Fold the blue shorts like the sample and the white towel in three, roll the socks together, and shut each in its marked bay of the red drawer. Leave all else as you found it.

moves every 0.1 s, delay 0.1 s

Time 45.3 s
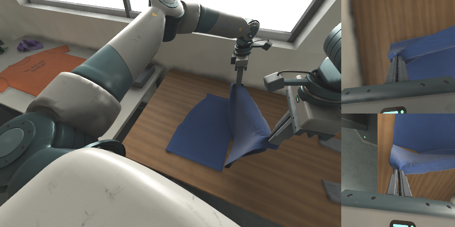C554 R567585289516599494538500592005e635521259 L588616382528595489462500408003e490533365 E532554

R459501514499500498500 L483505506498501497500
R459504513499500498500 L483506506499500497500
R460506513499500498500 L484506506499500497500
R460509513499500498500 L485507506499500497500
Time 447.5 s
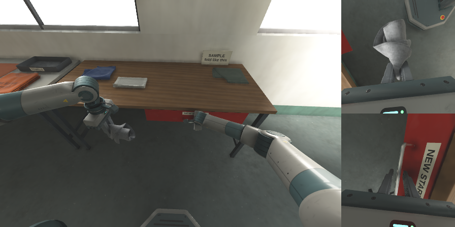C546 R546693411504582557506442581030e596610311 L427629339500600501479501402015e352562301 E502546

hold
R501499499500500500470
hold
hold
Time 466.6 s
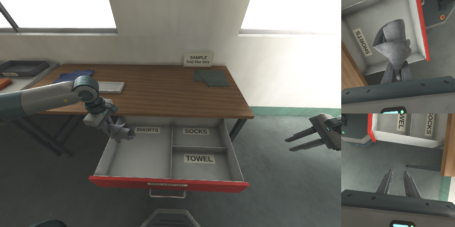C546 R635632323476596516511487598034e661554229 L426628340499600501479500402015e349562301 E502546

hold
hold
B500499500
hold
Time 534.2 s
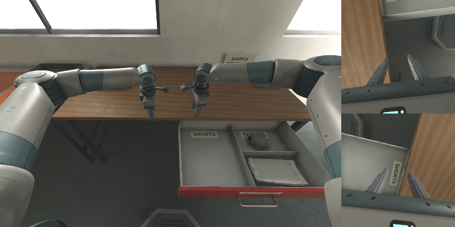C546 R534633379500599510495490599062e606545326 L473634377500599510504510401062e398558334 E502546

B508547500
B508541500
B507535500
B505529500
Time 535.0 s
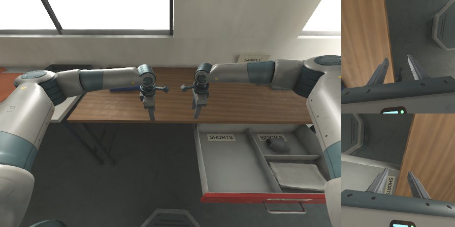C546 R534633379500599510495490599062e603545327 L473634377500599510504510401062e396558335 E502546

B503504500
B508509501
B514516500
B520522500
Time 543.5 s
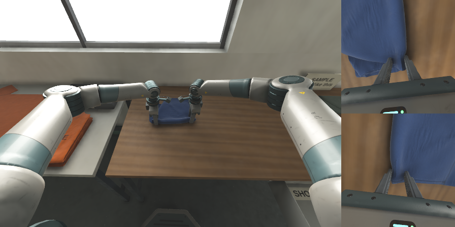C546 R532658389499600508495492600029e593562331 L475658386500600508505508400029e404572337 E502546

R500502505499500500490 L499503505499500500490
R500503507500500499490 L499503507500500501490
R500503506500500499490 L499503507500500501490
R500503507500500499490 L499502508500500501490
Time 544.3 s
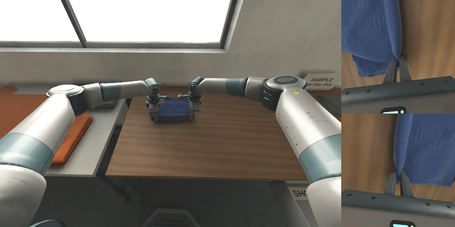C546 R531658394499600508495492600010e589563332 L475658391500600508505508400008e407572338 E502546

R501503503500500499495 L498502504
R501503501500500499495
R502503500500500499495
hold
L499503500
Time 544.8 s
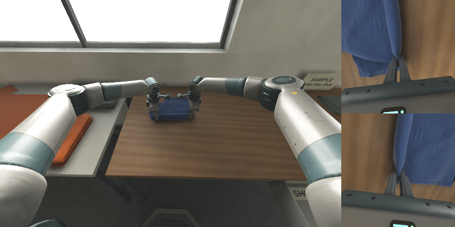C546 R531658395499600508495492600010e589563333 L475658392500600508505508400008e407572338 E502546

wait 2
R501497500 L498498501
R501491501 L498491502
R501482502 L498482503
R501473502 L499473503
R501467502 L499467502
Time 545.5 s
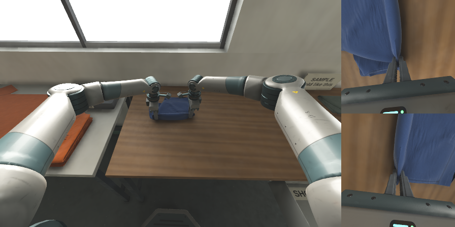C546 R531655395500600507495492600010e589560332 L475655392500600508505508400008e407570338 E502546

R501465501 L500465501
R501466502 L500465502
R500465503 L500466502
R500466502 L500466503
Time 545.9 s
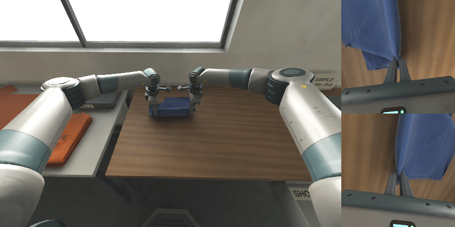C546 R532644396500600508495492600010e590554332 L475644393500600508505508400008e406564338 E502546

R500466502 L499467502
R500471501 L499471502
R500477501 L499477501
R500486500 L500486500
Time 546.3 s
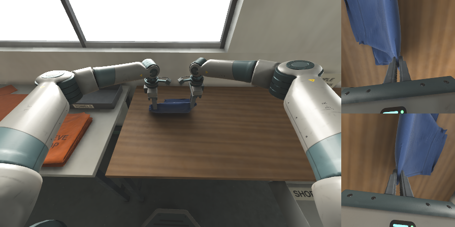C546 R531634397500600508495492600010e590549332 L474634394500600508505508400008e406559339 E502546

hold
L500497499
hold
hold
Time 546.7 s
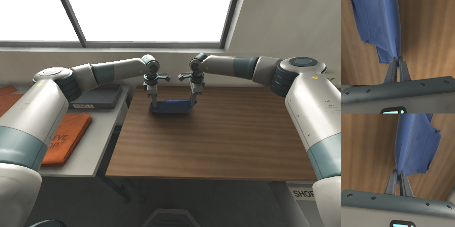C546 R531631397500600508495492600010e590548332 L474631395499600508505508400008e406558339 E502546

hold
R500493500 L500493499
R501486502 L500486500
R500475504 L500475502
R500468504 L499468503
R500463504 L499463503
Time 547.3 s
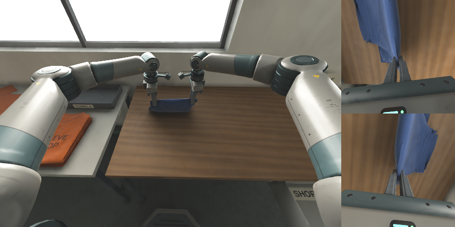C546 R531627398500600508495492600010e590545332 L475627395500600508505508400008e406554339 E502546

R500461503 L499461503
R500460503 L499461503
R499461502 L499461504
R499461500501501500500 L499461503500501500500
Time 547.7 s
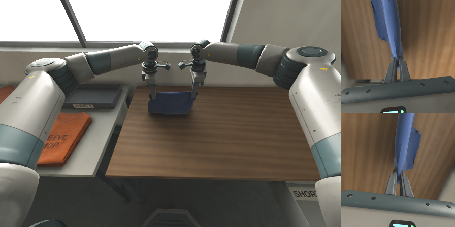C546 R531614400500600508495492600010e589538332 L474614397500600508505508400008e407548339 E502546

R498461499501502500500 L498461503500502500500
R498460497501504500500e494478498 L496461502501503500500
R496461495501505500500 L495461502501505500500
R494462492502506500500 L493462502502505500500
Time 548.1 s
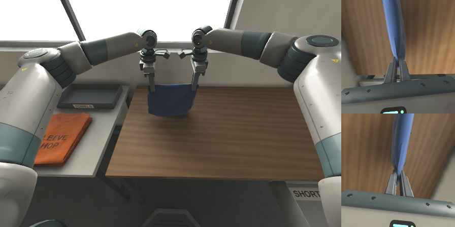C546 R530602400500600508497492600010e588531330 L474602398500600508503508400008e407541339 E502546

R492464490502506500500 L492464502502506500500
R492470489502505500500 L492470501501505500500
R493476490501504500500 L493477500501504500500
R496486493 L496486499
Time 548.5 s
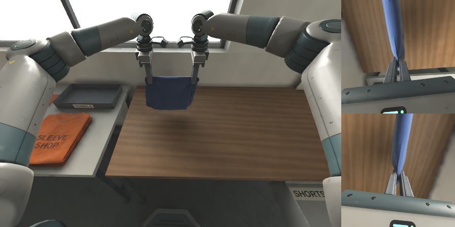C546 R528591397500599511504489599010e588525329 L471591399501600510496510401008e406536338 E502546

hold
hold
R500498498 L500498499
hold
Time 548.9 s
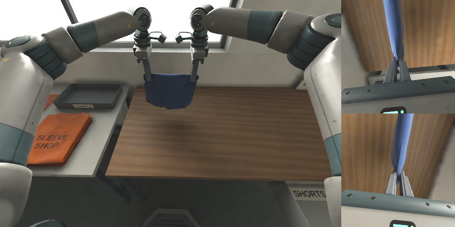C546 R527588396501599511505489599010e588524329 L470588399501599510495510401008e406535338 E502546

R500498498
hold
hold
R501499498
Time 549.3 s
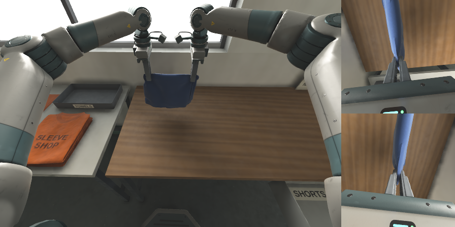C546 R527588396501599511505489599010e588523329 L470588399501599510495510401008e406535338 E502546

hold
hold
hold
hold
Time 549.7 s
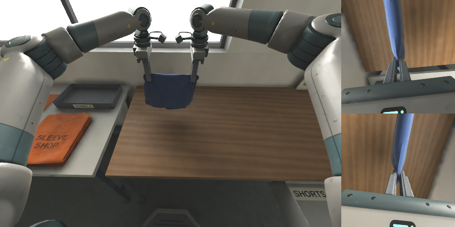C546 R527588396501599511505489599010e588524329 L470588399501599510495510401008e406535338 E502546

hold
hold
hold
hold
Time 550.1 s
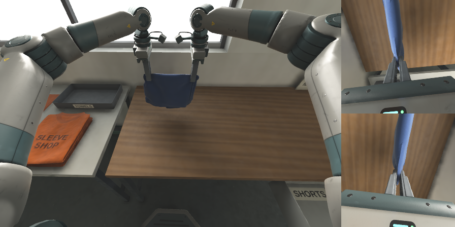C546 R527588396501599511505489599010e588524329 L470588399501599510495510401008e406535338 E502546

hold
hold
hold
hold
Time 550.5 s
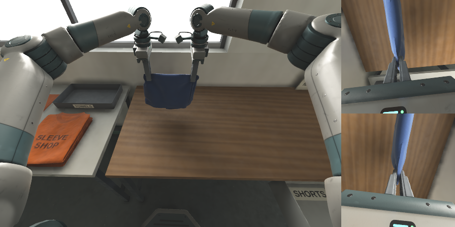C546 R527588396501599511505489599010e588524329 L470588399501599510495510401008e406535338 E502546

hold
hold
hold
hold
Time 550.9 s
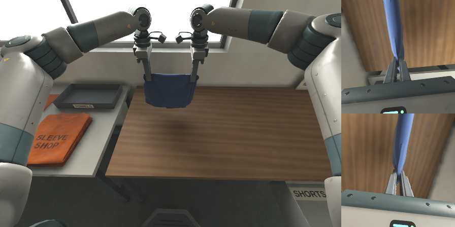C546 R527588396501599511505489599010e588524329 L470588399501599510495510401008e406535338 E502546

hold
hold
hold
B499499500
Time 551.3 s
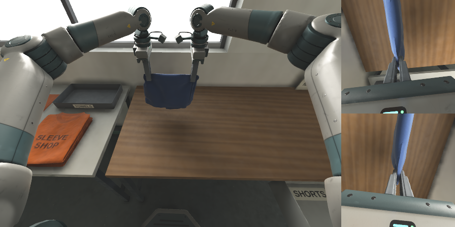C546 R527588396501599511505489599010e588524329 L470588399501599510495510401008e406535338 E502546

B495495500
B490489500
B484482500
B479475500
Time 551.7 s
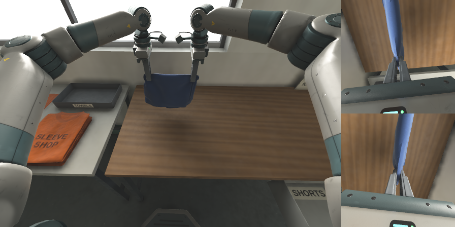C546 R528588396501599510505490599010e589523328 L471589399501599510495510401008e406535337 E502546

B473469501
B468464501
B464460500
B461456500
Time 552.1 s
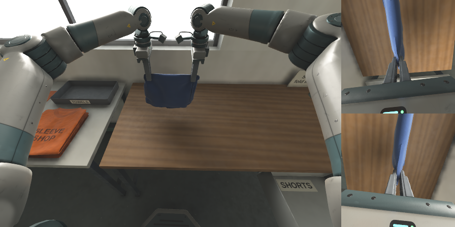C546 R527588396501599511505489599010e591523326 L471588399501599510495510401008e408535335 E502546

B458452501
B455449501
B453446500
B452445500
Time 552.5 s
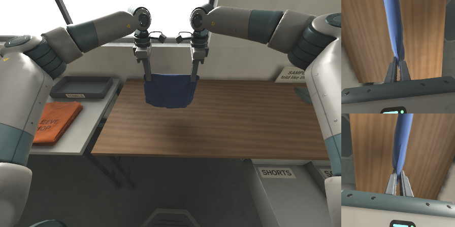C546 R527588396501599511505489599010e591523326 L470588399501599510495510401008e409535335 E502546

B451445500
B451445501
B452446501
B454448501
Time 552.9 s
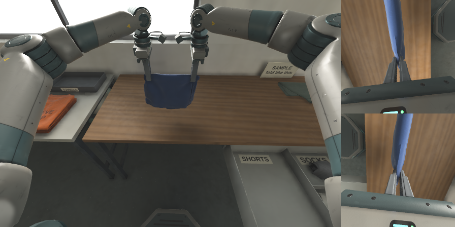C546 R527588396500599511505489599010e588524329 L470588399501599510495510401008e405535338 E502546

B456450500
B459453500
B463457500
B467463500
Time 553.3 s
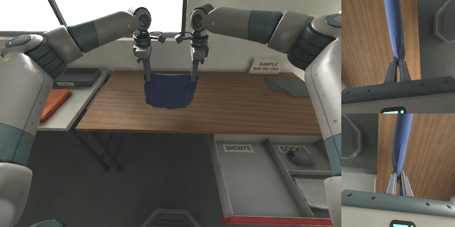C546 R527588396500599511505489599010e589524327 L470588399501599510495510401008e407535336 E502546

B471468500
B476473500
B481479501
B487485501
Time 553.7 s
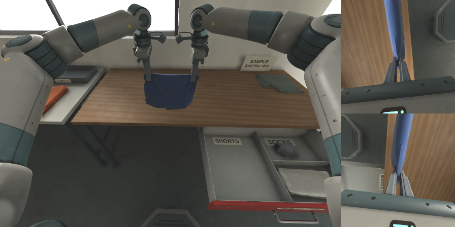C546 R527588397500599511505489599010e587524330 L470588400501599510495510401008e405535338 E502546

B493492500
B497495500
L498499500 B497493500
B495484500
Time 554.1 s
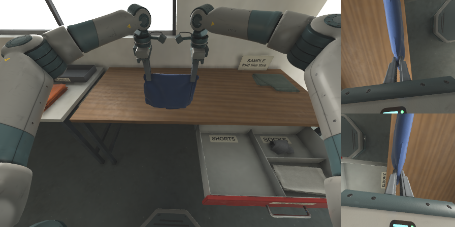C546 R527588397500599511505489599010e588524329 L470589400501599510495510401008e406535338 E502546

B492474500
B489464501
B486455501
B484448500
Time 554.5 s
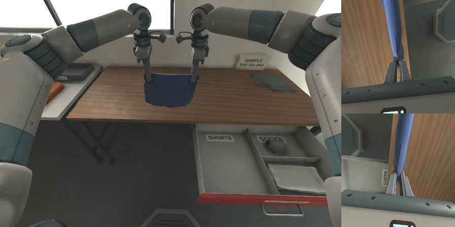C546 R528588396501599511505489599010e592523327 L471588399501599510495510401008e410535336 E502546

B483443500
B481439501
B480435501
B479433501
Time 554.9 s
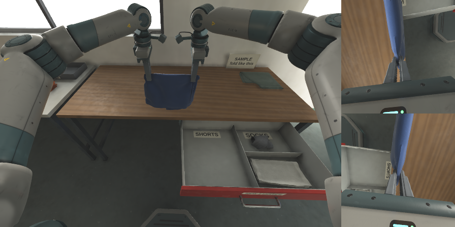C546 R527588396501599511505489599010e592524327 L471588399501599510495510401008e409535336 E502546

B479432501
B479432501
B480433501
B481437500
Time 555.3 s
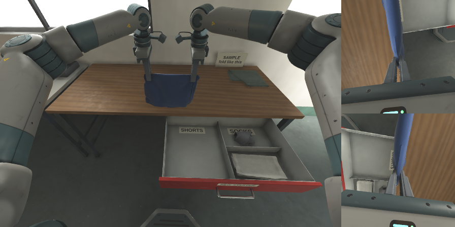C546 R527588396500599511505489599010e591524328 L470588399501599510495510401008e409535337 E502546

B482441500
B484447500
B486454501
B488462501
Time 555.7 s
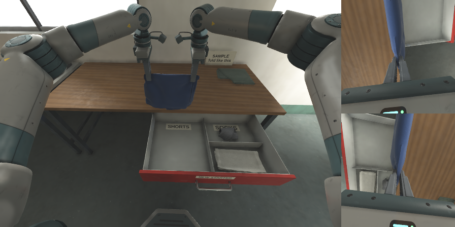C546 R527588396500599511505489599010e589524328 L470588399500599510495510401008e407535337 E502546

B490470501
B493479500
B497489500
hold
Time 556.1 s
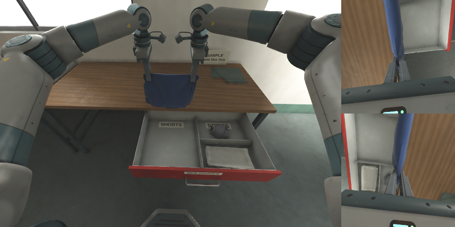C546 R527588396500599511505489599010e587524329 L470588400501599510495510401008e405535338 E502546

hold
hold
hold
hold
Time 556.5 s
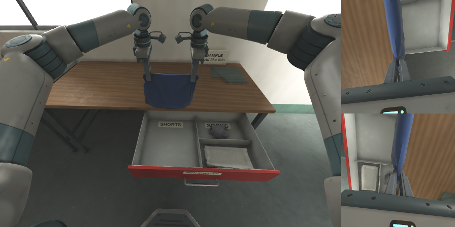C546 R527588396501599511505489599010e588524329 L471588399501599510495510401008e406535337 E502546

hold
hold
hold
hold
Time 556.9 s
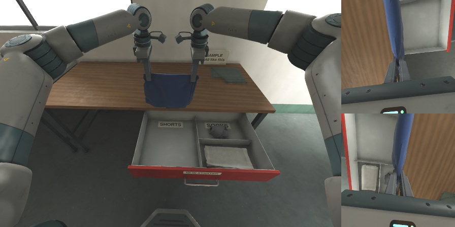C546 R527588396500599511505489599010e588524329 L470588399501599510495510401008e406535338 E502546

hold
hold
hold
hold
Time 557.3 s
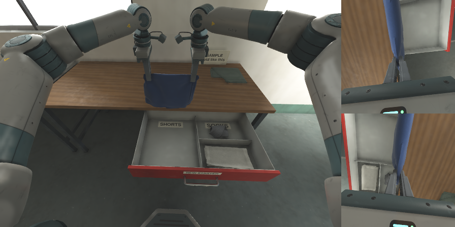C546 R527588396501599511505489599010e588524329 L470588399501599510495510401008e406535338 E502546

hold
hold
hold
hold
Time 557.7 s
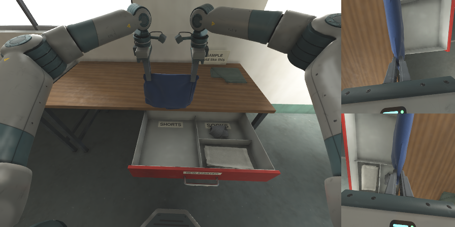C546 R527588396501599511505489599010e588524329 L470588399501599510495510401008e406535338 E502546

hold
hold
hold
hold
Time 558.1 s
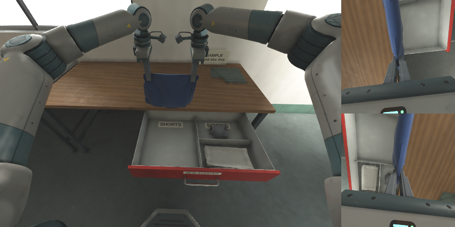C546 R527588396501599511505489599010e588524329 L470588399501599510495510401008e406535338 E502546

hold
hold
hold
hold
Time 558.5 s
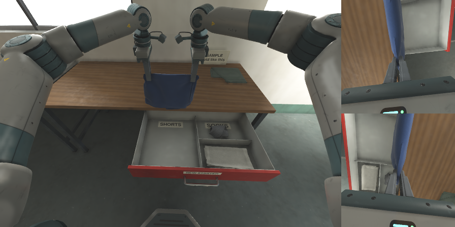C546 R527588396501599511505489599010e588524329 L470588399501599510495510401008e406535338 E502546

hold
hold
hold
hold
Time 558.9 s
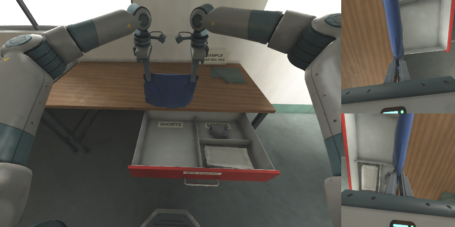C546 R527588396501599511505489599010e588524329 L470588399501599510495510401008e406535338 E502546

R500504499 L500504499
R501511500 L500511500
R501521502 L501521502
R501527504 L501527504
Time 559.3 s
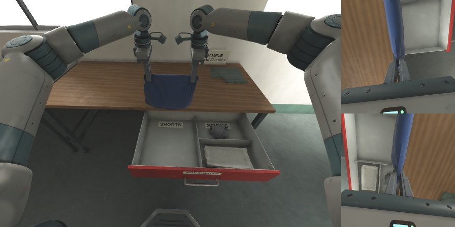C546 R527591397500599511505489599010e588525329 L471591400501599510495510401008e406537338 E502546

R502531504 L501532504
R501533504 L501533504
R501533504 L501533504
R501533504 L501533503
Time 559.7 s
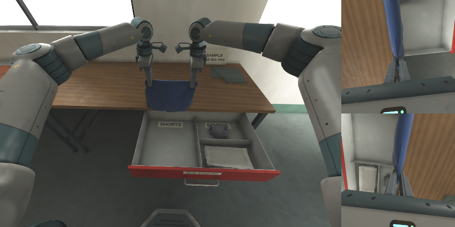C546 R528601398501599510505490599010e588532331 L471601401501599510495510401008e406543339 E502546

R501533504 L501533503
R501534503 L501534503
R501534503 L500533503
R501534502 L500534503
